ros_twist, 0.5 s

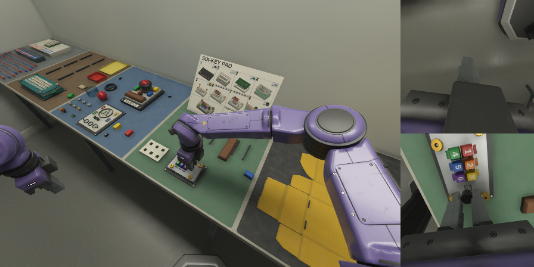R 469 43 70, 0 0 -100, 87 -50 0, 19. L 331 440 151, 0 0 -100, -77 -64 0, 0. Base. Camera 128 2 638, 66 1 -75, 2 -100 0

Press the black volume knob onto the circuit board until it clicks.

right_twist: {linear: {x: 0.003, y: -0.001, z: -0.033}, angular: {x: 0.00, y: 0.00, z: 0.00}}
right_gripper: {position: 0.013}
left_twist: {linear: {x: 0.000, y: 0.000, z: 0.000}, angular: {x: 0.00, y: 0.00, z: 0.00}}
left_gripper: {position: 0.000}
cmd_vel: {linear: {x: 0.000, y: 0.000}, angular: {z: 0.000}}
